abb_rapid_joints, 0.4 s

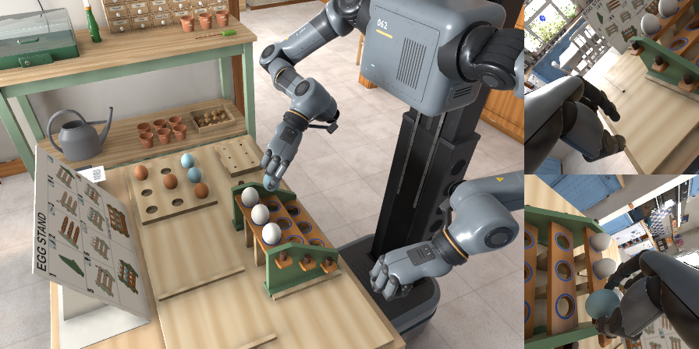R joints 38 40 -69 126 2 -73 38, 489 16 187, 39 -18 -90, 68 72 15, 23, tips 16 19 124, 26 72 125, 6 45 63, -13 42 57. L joints -41 73 13 130 60 -33 7, 431 390 154, 13 -4 -99, -94 32 -13, 10, tips 17 -27 123, 25 -64 125, 6 -44 75, -13 -40 66. Torso joints 740. Base. Camera 840 681 812, -34 -69 -63, -89 45 -2
T_ROB_R: MoveAbsJ [38.4,40.0,-69.2,125.7,2.5,-73.3,38.1], vmax, fine, tool0;
T_ROB_R: g_MoveTo 22.9;
T_ROB_R: Set_thumb [15.8,18.7,123.7];
T_ROB_R: Set_index [25.7,71.5,125.1];
T_ROB_R: Set_middle [5.6,44.7,63.4];
T_ROB_R: Set_ring [-13.5,41.8,56.9];
T_ROB_L: MoveAbsJ [-40.6,72.6,13.1,130.0,59.6,-32.8,7.3], vmax, fine, tool0;
T_ROB_L: g_MoveTo 10.1;
T_ROB_L: Set_thumb [17.4,-27.4,123.4];
T_ROB_L: Set_index [25.1,-64.4,124.7];
T_ROB_L: Set_middle [5.6,-43.6,74.8];
T_ROB_L: Set_ring [-13.1,-40.0,66.5];
Set_torso [739.6];
Set_base [0.0,0.0,0.0];

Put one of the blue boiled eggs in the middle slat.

T_ROB_R: MoveAbsJ [36.0,37.3,-73.1,118.5,-3.3,-68.0,40.6], vmax, fine, tool0;
T_ROB_R: g_MoveTo 7.4;
T_ROB_R: Set_thumb [17.6,29.5,122.4];
T_ROB_R: Set_index [24.8,61.5,122.9];
T_ROB_R: Set_middle [5.6,44.8,63.3];
T_ROB_R: Set_ring [-13.3,41.5,57.2];
T_ROB_L: MoveAbsJ [-40.7,72.6,13.1,129.9,59.7,-32.8,7.2], vmax, fine, tool0;
T_ROB_L: g_MoveTo 9.8;
T_ROB_L: Set_thumb [17.6,-27.1,123.4];
T_ROB_L: Set_index [24.8,-65.0,124.7];
T_ROB_L: Set_middle [5.6,-43.6,74.9];
T_ROB_L: Set_ring [-13.2,-40.0,66.6];
